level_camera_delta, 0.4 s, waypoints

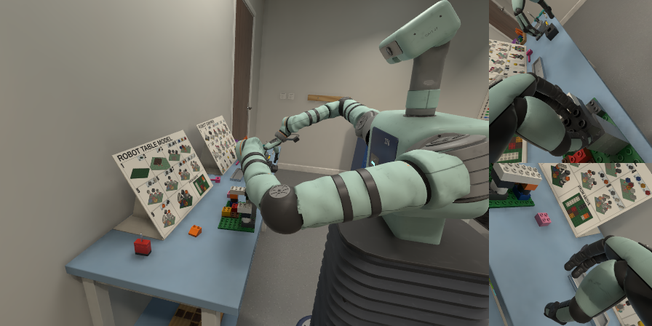R 137 351 1033, 0 100 0, -97 0 -22, 45, tips 12 10 104, 18 68 105, 3 68 105. L 53 368 748, 3 100 0, -11 0 -99, 26, tips 13 -19 104, 17 -57 105, 3 -58 105. Base. Camera 483, 2 33 94, 100 -5 0

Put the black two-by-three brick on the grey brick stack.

R500500500500500500500t500500500i500500500m500500500 L501508498500500500486t503471490i500520493m500511497 B500500500
